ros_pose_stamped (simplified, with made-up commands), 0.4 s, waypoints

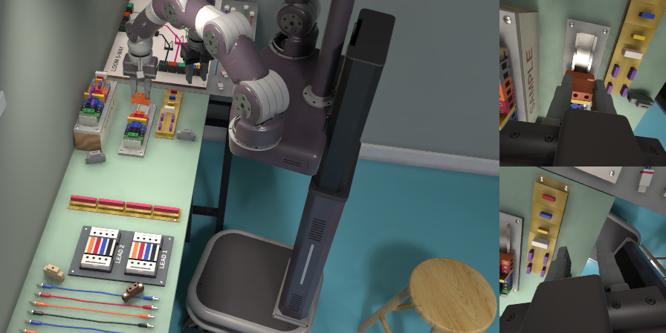R 343 -210 122, 0 1 -100, -75 -66 -1, 37. L 475 -85 113, 0 0 -100, -98 -21 0, 29. Base. Camera -127 1296 1378, 12 -69 -72, -95 -28 11
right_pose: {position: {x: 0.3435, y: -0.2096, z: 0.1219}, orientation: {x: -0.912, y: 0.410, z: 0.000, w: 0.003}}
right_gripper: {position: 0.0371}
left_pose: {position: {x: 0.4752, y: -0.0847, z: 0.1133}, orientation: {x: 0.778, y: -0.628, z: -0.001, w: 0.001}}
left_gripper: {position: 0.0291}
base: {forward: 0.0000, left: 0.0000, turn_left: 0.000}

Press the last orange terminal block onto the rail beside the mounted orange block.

right_pose: {position: {x: 0.3430, y: -0.2083, z: 0.1228}, orientation: {x: -0.912, y: 0.410, z: 0.000, w: 0.003}}
left_pose: {position: {x: 0.4756, y: -0.0832, z: 0.1094}, orientation: {x: 0.778, y: -0.628, z: -0.001, w: 0.001}}
left_gripper: {position: 0.0000}
base: {forward: -0.0001, left: -0.0001, turn_left: 0.000}
